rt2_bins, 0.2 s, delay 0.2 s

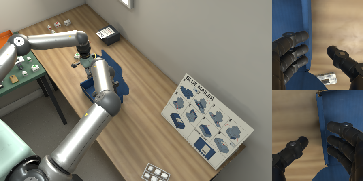R 608 -25 103, 0 0 -100, 28 96 0, 29, tips 0 -24 145, 23 23 147, 0 23 146, -23 23 147. L 682 221 102, 0 -1 -100, 28 96 -1, 29, tips 0 24 145, 23 -23 147, 0 -23 147, -23 -22 146. Base. Camera 113 -603 1200, 47 37 -80, 63 -78 0

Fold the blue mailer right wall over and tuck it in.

0 131 123 125 126 129 133 195 128 128 128 128 128 128 128 128 128 128 128 128 126 129 126 128 128 135 196 128 128 128 128 128 128 128 128 128 128 128 128 128 128 128
